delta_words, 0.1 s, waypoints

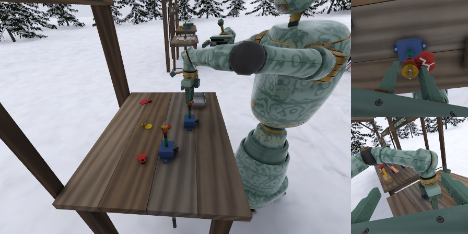R 190 155 837, -50 7 -86, -86 5 50, 110. L 56 384 713, -1 100 0, 43 0 90, 36. Base. Camera 546, -2 56 83, 100 4 0

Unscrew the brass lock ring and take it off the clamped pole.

R right 0 tipaway 0 L away 1 tipnear 1 cw 53
